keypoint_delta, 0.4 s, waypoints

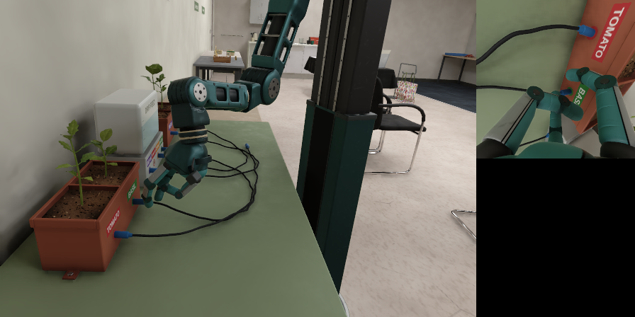R -153 366 641, -50 86 -9, -84 -47 27, 39, tips 0 30 106, 23 13 152, -24 14 153. Base. Camera 434, 2 37 93, 100 -5 0

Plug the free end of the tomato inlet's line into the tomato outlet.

R530498613507506539515502572t500500500i500500500m500500500
